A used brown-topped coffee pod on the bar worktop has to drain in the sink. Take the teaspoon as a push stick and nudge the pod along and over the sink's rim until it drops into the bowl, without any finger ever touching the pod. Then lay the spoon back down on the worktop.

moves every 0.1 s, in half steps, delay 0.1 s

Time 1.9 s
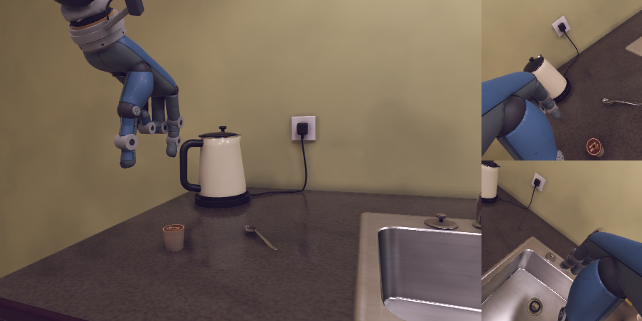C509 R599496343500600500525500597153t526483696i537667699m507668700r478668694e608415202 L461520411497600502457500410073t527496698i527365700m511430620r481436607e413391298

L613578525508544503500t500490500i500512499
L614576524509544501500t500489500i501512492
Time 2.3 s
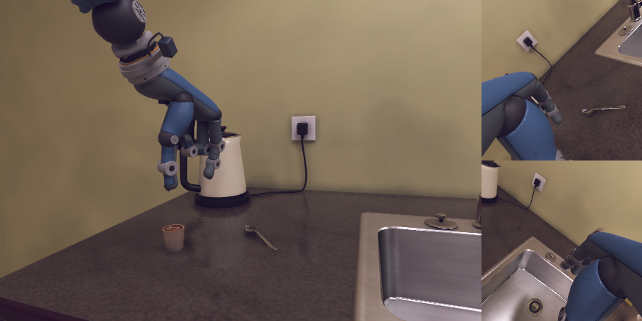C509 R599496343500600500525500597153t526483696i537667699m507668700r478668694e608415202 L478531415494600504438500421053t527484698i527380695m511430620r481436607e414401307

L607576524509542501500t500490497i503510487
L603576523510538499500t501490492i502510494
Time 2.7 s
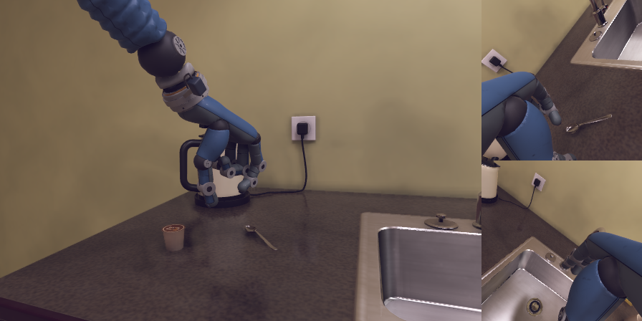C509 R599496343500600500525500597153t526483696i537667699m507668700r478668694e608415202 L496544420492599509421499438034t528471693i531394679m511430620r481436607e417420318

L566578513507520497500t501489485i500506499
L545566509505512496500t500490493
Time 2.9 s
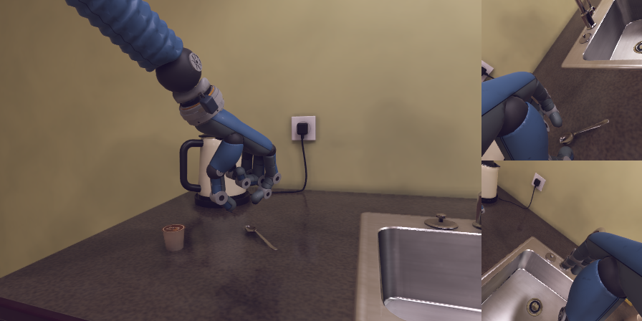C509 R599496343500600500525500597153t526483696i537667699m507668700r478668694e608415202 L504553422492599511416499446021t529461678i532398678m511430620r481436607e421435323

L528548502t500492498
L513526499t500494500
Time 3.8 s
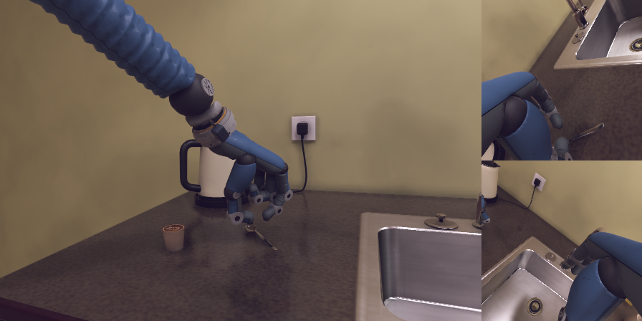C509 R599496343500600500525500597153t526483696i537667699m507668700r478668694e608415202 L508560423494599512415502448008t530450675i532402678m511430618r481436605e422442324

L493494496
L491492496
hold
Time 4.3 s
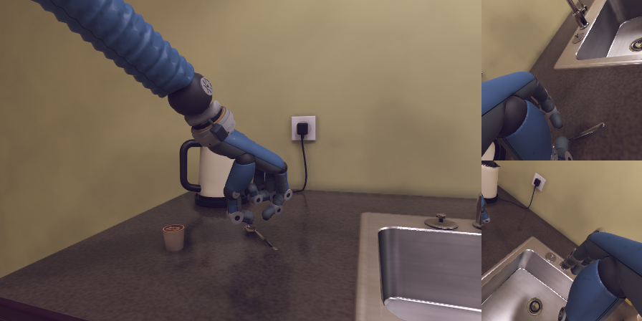C509 R599496343500600500525500597153t526483696i537667699m507668700r478668694e608415202 L508559423494599513415502448008t530449676i532401678m511430620r481436607e421441324

hold
hold
L498508496
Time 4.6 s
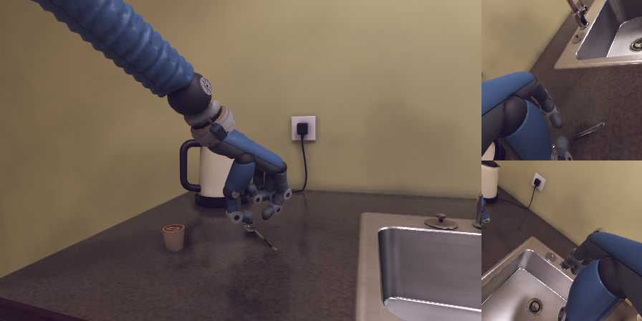C509 R599496343500600500525500597153t526483696i537667699m507668700r478668694e608415202 L508559423494599512415502448008t530449676i532401678m511430620r481436607e421442324

L499520497
L499534497
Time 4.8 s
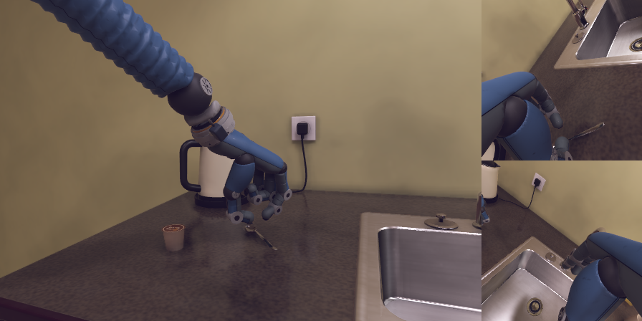C509 R599496343500600500525500597153t526483696i537667699m507668700r478668694e608415202 L508561423494599512415502448008t530449676i532401678m511430620r481436607e422443324

L498540499
L497536498
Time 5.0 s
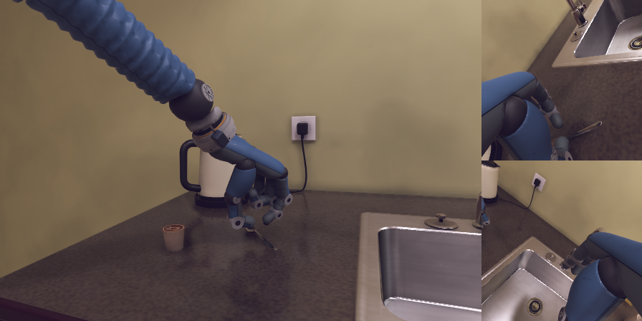C509 R599496343500600500525500597153t526483696i537667699m507668700r478668694e608415202 L508564423494599512415501448008t530449676i532401678m511430620r481436607e422446325

L495530497
L497516498
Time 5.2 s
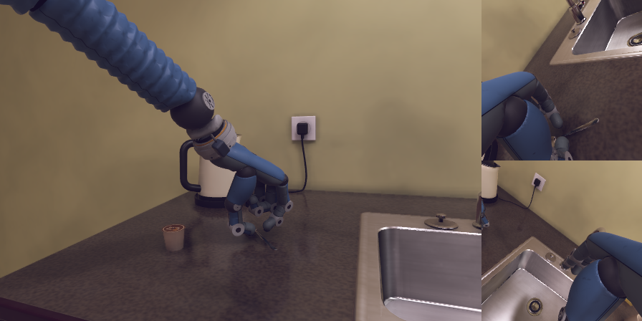C509 R599496343500600500525500597153t526483696i537667699m507668700r478668694e608415202 L508567423494599512415501448008t530449676i532401678m511430620r481436607e422447325

hold
hold
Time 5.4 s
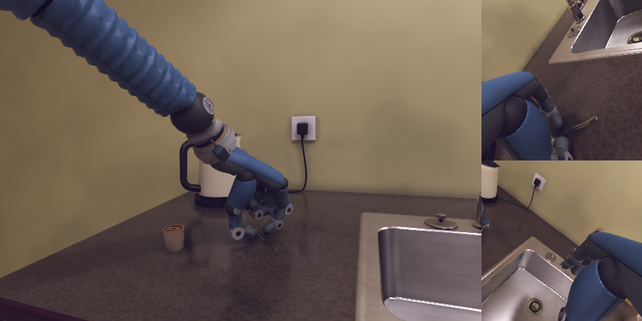C509 R599496343500600500525500597153t526483696i537667699m507668700r478668694e608415202 L508569423494599512415501448008t530449676i532401678m511430620r481436607e422449326

hold
Lt499496499i500504500
Li500505500
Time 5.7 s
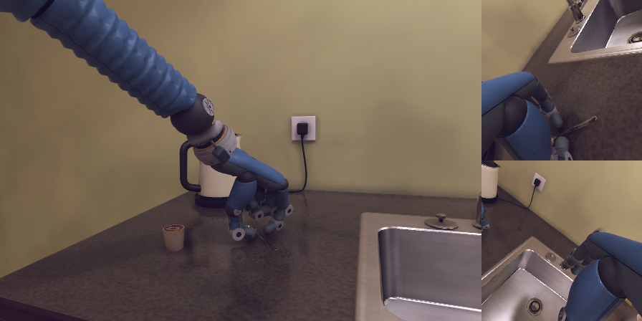C509 R599496343500600500525500597153t526483696i537667699m507668700r478668694e608415202 L508569423494599512415502448008t530449676i532401678m511430620r481436607e422449326

Lt500496500
Lt500497500i500505500
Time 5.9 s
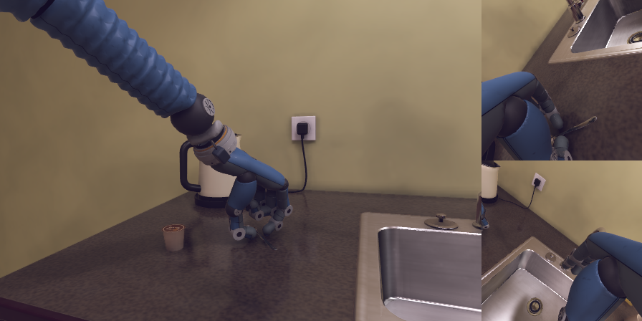C509 R599496343500600500525500597153t526483696i537667699m507668700r478668694e608415202 L508569423494599512415502448003t529446676i532404679m511430620r481436607e422449326

Li500505500
Lt500497500i501505500
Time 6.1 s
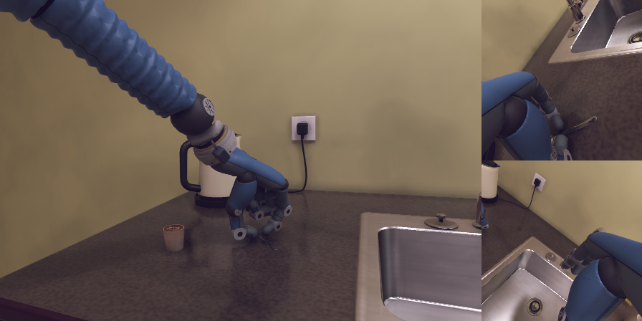C509 R599496343500600500525500597153t526483696i537667699m507668700r478668694e608415202 L508569423494599512415502448000t529444676i532406679m511430620r481436607e422449326

L495496497t500497500i501505500
Lt500497500i500505500
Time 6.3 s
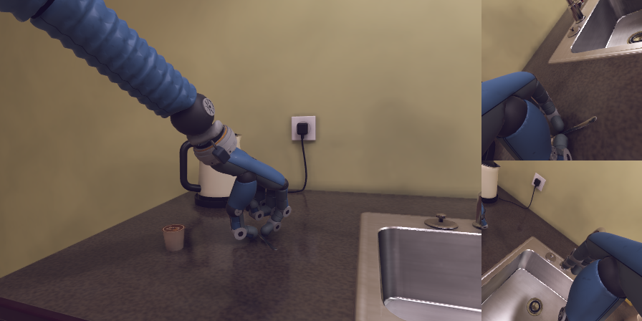C509 R599496343500600500525500597153t526483696i537667699m507668700r478668694e608415202 L508569423494599512415502448000t529443676i533409679m511430620r481436607e422449326

Lt500496500i500505500
Lt500496500
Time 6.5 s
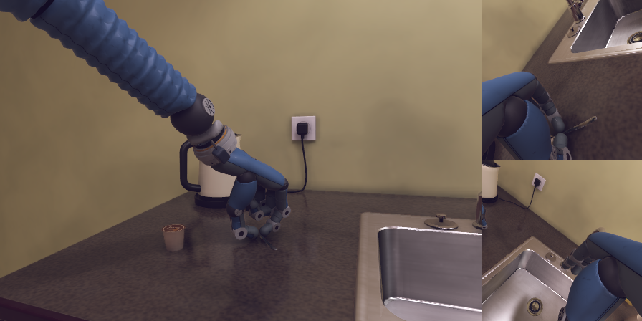C509 R599496343500600500525500597153t526483696i537667699m507668700r478668694e608415202 L508569423494599512415502448000t529441676i533412679m511430620r481436607e422449326

L495494497t500501500i500501500
L495492497t501499499i501503498m500500499r500500499
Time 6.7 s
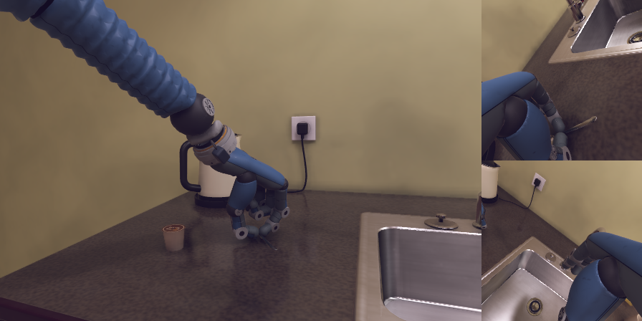C509 R599496343500600500525500597153t526483696i537667699m507668700r478668694e608415202 L508568423494599512415502448000t529440676i533413679m511430620r481436607e422449326

L495486497t501496497i501506496m500501495r500500495
L497478498t501493497i501507496
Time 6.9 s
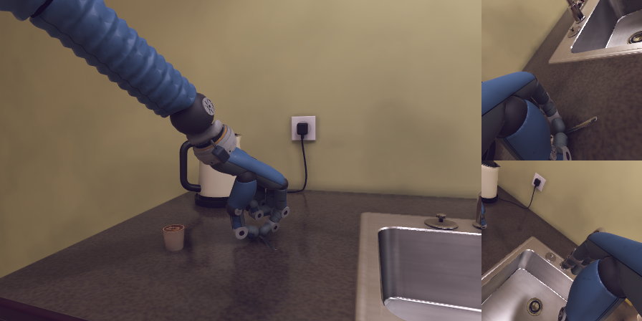C509 R599496343500600500525500597153t526483696i537667699m507668700r478668694e608415202 L508568423494599512415502448000t529440676i533414679m511430620r481436607e422449326

L497472498t500497499i500502499m500501495r500500495
L497466498t500499500m500500495r500500495
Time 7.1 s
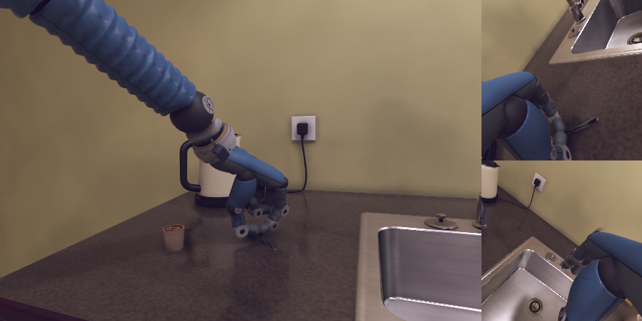C509 R599496343500600500525500597153t526483696i537667699m507668700r478668694e608415202 L508567423494599513415502448000t530438675i534417677m511431615r481435602e422447325

L495462497i500501500r500499496
L495462497t500499500m500499497
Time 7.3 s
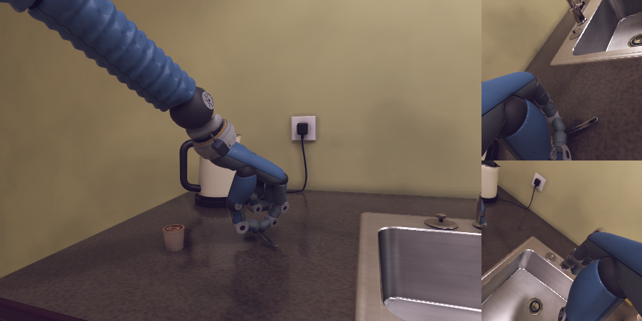C509 R599496343500600500525500597153t526483696i537667699m507668700r478668694e608415202 L508564423494599513415502448000t530438675i534417677m511431612r481435599e422445325

L495468497
L496480495t500498500i500502500
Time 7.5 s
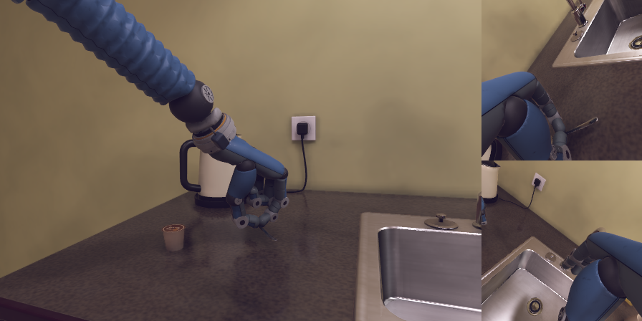C509 R599496343500600500525500597153t526483696i537667699m507668700r478668694e608415202 L508562423495599513415502448000t530438675i534417677m511430611r481435598e422444325

L497488498
Lt500498499r500500501
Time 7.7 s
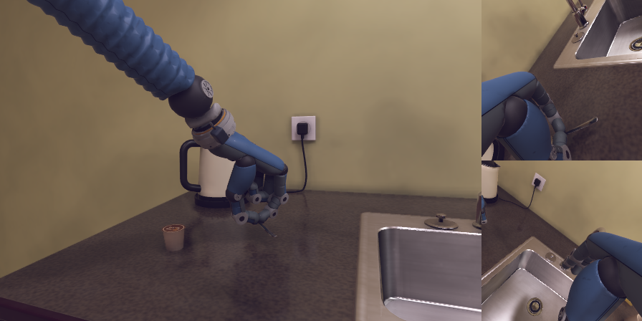C509 R599496343500600500525500597153t526483696i537667699m507668700r478668694e608415202 L508560423494599513415502448000t530438675i534417678m511430610r481435598e422443324

Lt500497499i500503499
hold
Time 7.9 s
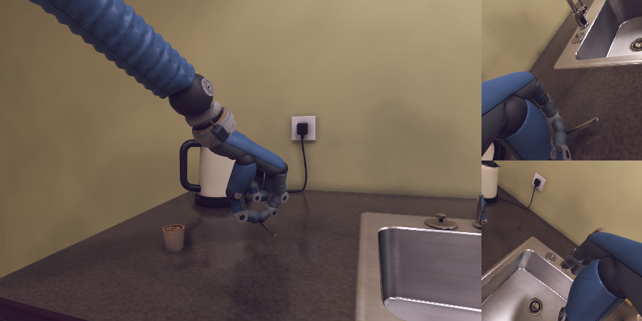C509 R599496343500600500525500597153t526483696i537667699m507668700r478668694e608415202 L508560423494599512415502448000t530438676i534417678m511430610r481435598e422443324

Lm500500501
L491494496500498500500
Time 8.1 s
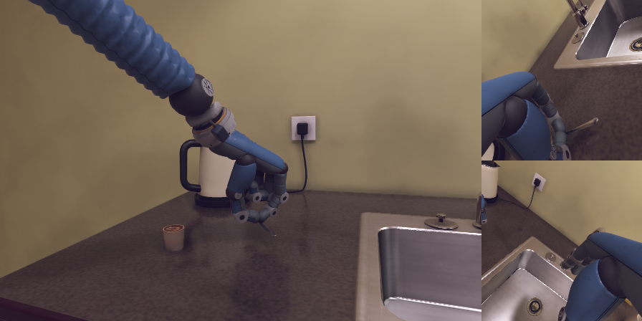C509 R599496343500600500525500597153t526483696i537667699m507668700r478668694e608415202 L508560423494599512415502448000t530438676i534417678m511430610r481434599e422443324

L482492498500496500500
L462490499500490500500
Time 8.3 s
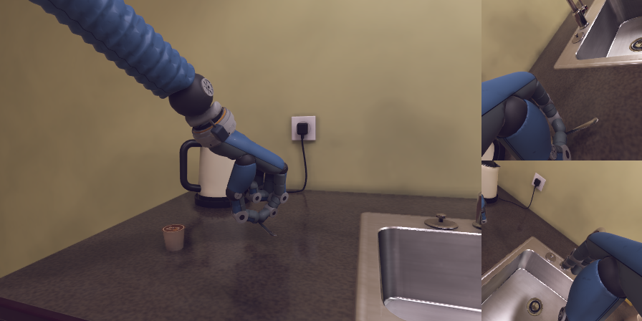C509 R599496343500600500525500597153t526483696i537667699m507668700r478668694e608415202 L508560423494599512415502447000t530438676i534417678m511430611r481434599e422442324

L440486500500486500500
L412482501500480500500
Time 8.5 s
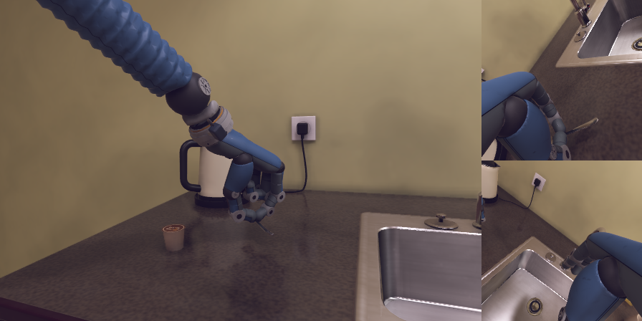C509 R599496343500600500525500597153t526483696i537667699m507668700r478668694e608415202 L505559423494599512416502445000t530438676i534417678m511430611r481434599e421440324

L390476506499474502500
L376474506499470502500
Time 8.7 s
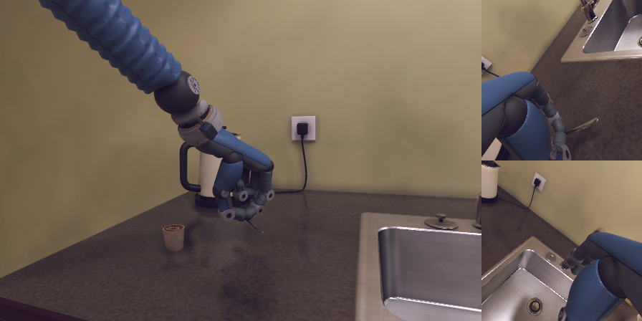C509 R599496343500600500525500597153t526483696i537667699m507668700r478668694e608415202 L496557423493599512421502439000t530438676i534417678m511430611r481434599e417432323

L370472507498466503500
L367472507498466503500
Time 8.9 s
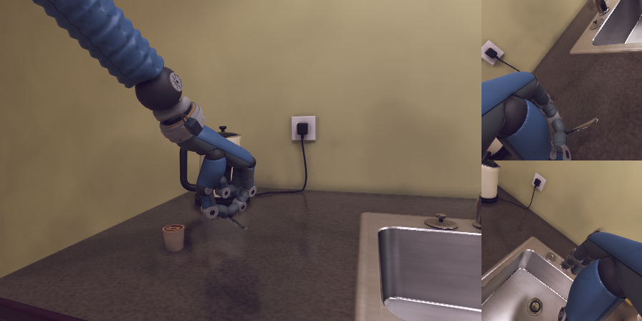C509 R599496343500600500525500597153t526483696i537667699m507668700r478668694e608415202 L486555424493599512427503432000t530438676i534417678m511430611r481434599e415425322

L366472509498466503500
L366474506498466503500
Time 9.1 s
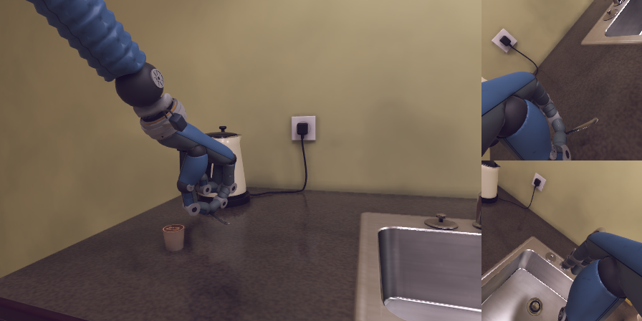C509 R599496343500600500525500597153t526483696i537667699m507668700r478668694e608415202 L475553425491599511434502425000t530438676i534417678m511430611r481434599e412420320

L366474506498466506500
L365474508498466506500
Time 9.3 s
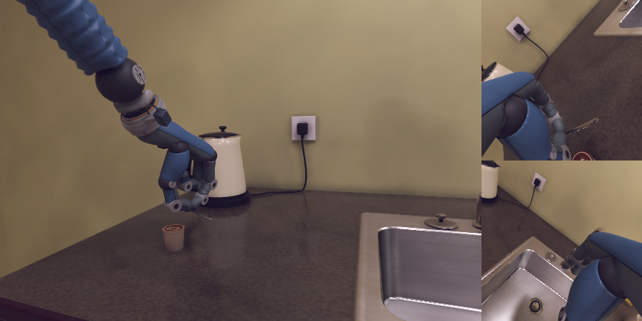C509 R599496343500600500525500597153t526483696i537667699m507668700r478668694e608415202 L464552425490599510441502419000t530438676i534417678m511430611r481434599e411415318

L366472509498466506500
L366476509498466506500
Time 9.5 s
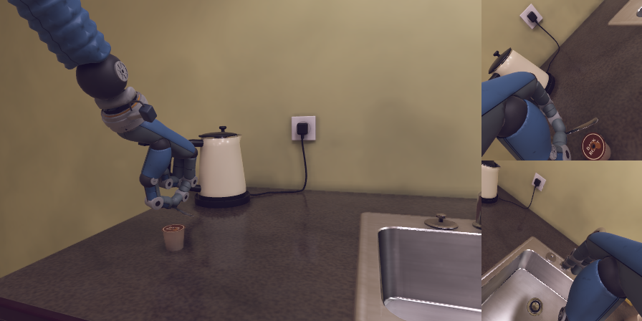C509 R599496343500600500525500597153t526483696i537667699m507668700r478668694e608415202 L453549426489599509449502414000t530438676i534417678m511430611r481434599e410411317

L367484507497466505500
L387512506498472503500
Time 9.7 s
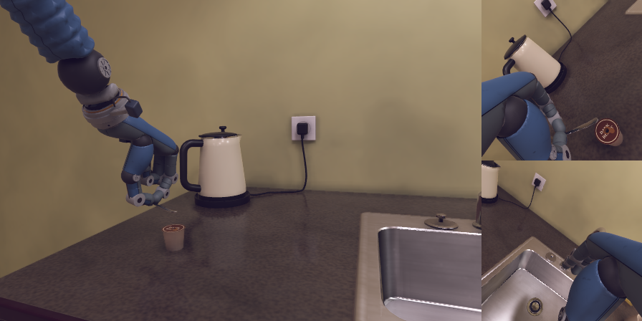C509 R599496343500600500525500597153t526483696i537667699m507668700r478668694e608415202 L445548427488599507456501410000t530438676i534417678m511430611r481434599e410410316

L421556502499480504500
L465586495
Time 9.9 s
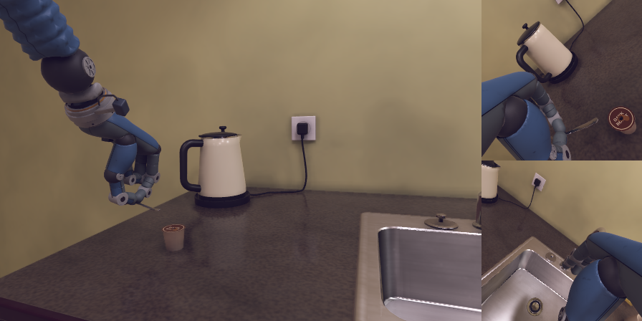C509 R599496343500600500525500597153t526483696i537667699m507668700r478668694e608415202 L436549427487599506463501407000t530438676i534417678m511430611r481434599e409408315

L503590488
L527566485
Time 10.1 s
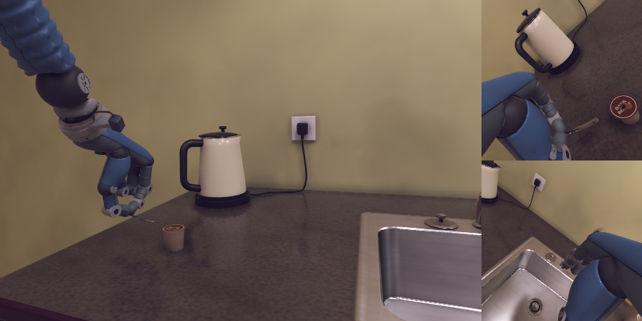C509 R599496343500600500525500597153t526483696i537667699m507668700r478668694e608415202 L433557427486599505466500406000t530438676i534417678m511430611r481434599e409412317

L532540481
L523520484
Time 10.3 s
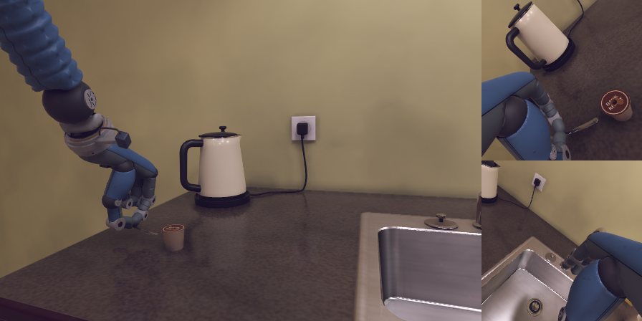C509 R599496343500600500525500597153t526483696i537667699m507668700r478668694e609416202 L437563426485599505466500406000t530438676i534417678m511430611r481434599e414417318

L511506491
L502500497500500500500t501496498
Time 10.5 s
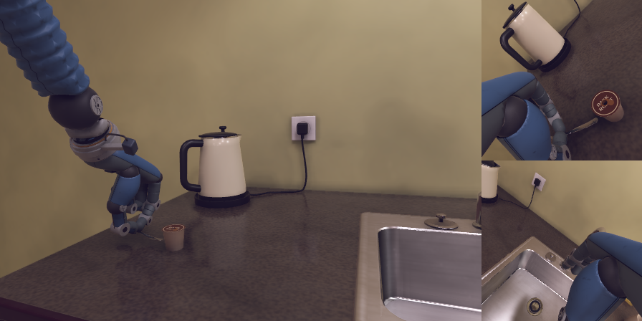C509 R599496343500600500525500597153t526483696i537667699m507668700r478668694e609415202 L438564424485599506466500406000t530438676i534417678m511430611r481434599e416418317

L498498499
hold
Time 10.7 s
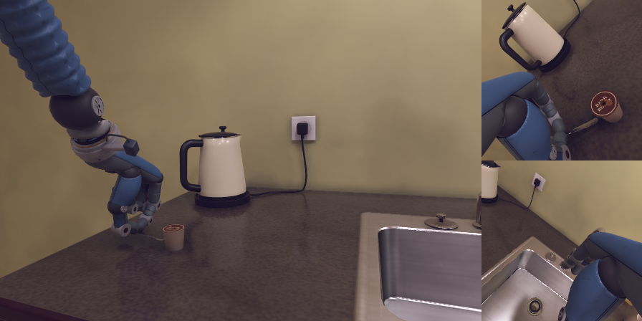C509 R599496343500600500525500597153t526483696i537667699m507668700r478668694e608415202 L438564425485599505466500406000t530438676i534417678m511430611r481434599e417418317

hold
hold
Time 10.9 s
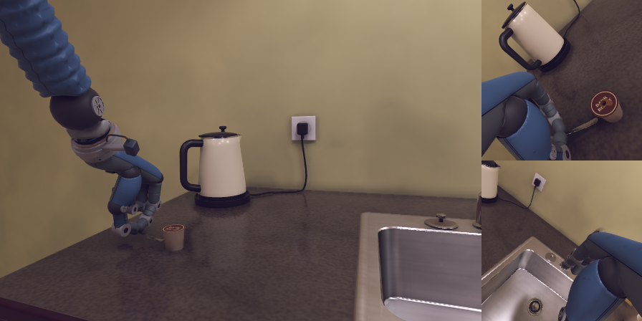C509 R599496343500600500525500597153t526483696i537667699m507668700r478668694e608415202 L438564425485599505466500406000t530438676i534417678m511430611r481434599e417418317

hold
hold
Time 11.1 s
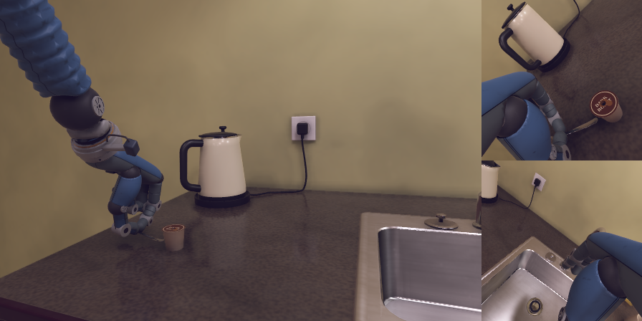C509 R599496343500600500525500597153t526483696i537667699m507668700r478668694e608415202 L438564424485599505466500406000t530438676i534417678m511430611r481434599e417418317

hold
L498498499
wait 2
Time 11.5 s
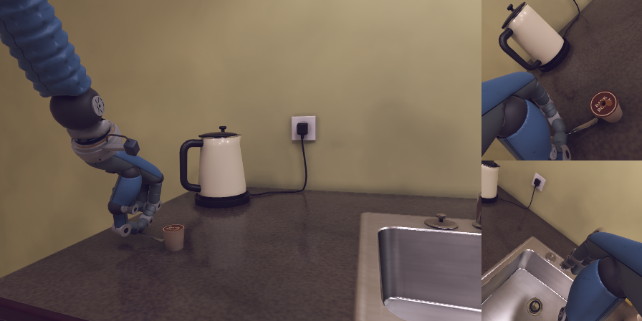C509 R599496343500600500525500597153t526483696i537667699m507668700r478668694e608415202 L439564425485599505466500406000t530438676i534417678m511430611r481434599e417418317

hold
L504496493502498501500
L514496490502496501500
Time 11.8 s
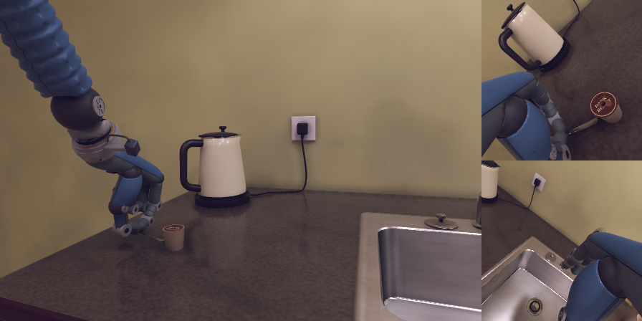C509 R599496343500600500525500597153t526483696i537667699m507668700r478668694e608415202 L439564425485599505466500406000t530438676i534417678m511430611r481434599e417418317

L527496485
L536496483
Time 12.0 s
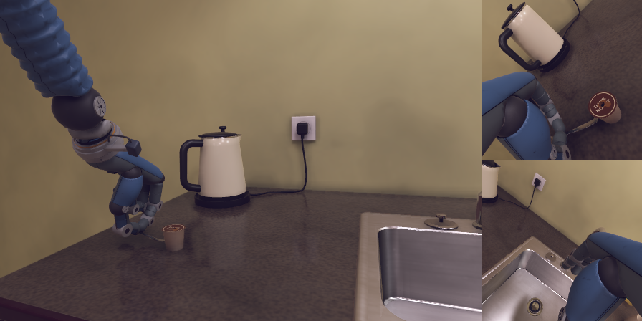C509 R599496343500600500525500597153t526483696i537667699m507668700r478668694e608415202 L440564424485599505467500405000t530438676i534417678m511430611r481434599e420419315

L541498479
L542498477
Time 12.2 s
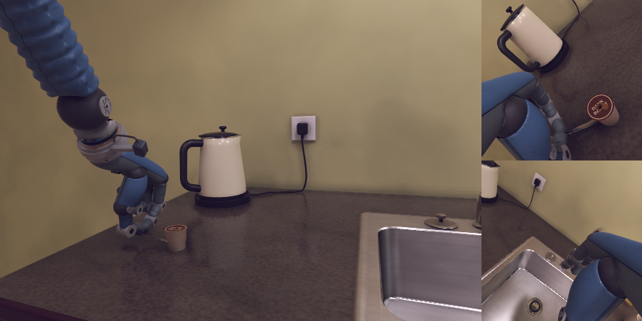C509 R599496343500600500525500597153t526483696i537667699m507668700r478668694e608415202 L443564422485599506468500405000t530438676i534417678m511430611r481434599e424419314

L543498476
L540496476
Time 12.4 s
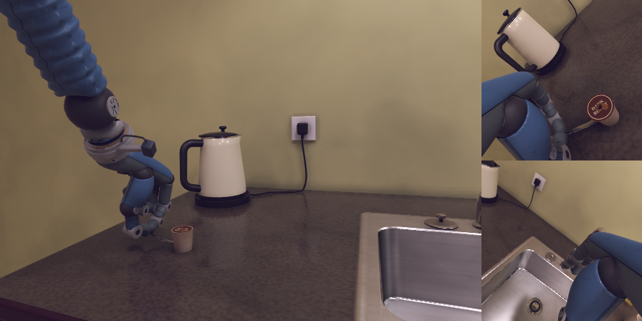C509 R599496343500600500525500597153t526483696i537667699m507668700r478668694e608415202 L447564421484599506468500405000t530438676i534417678m511430611r481434599e427419311

L535496480500498500500
L526496483
